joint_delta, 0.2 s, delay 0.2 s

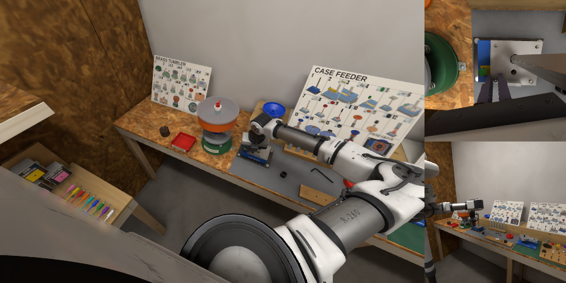R joints 52 95 -106 112 79 -66 52, 737 22 59, 19 3 -98, 18 -98 0, 12. Torso joints 667. Base. Camera 241 29 672, 60 24 -77, 37 -93 0

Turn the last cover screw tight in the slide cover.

R455497508482482404970493 T497 B500500500
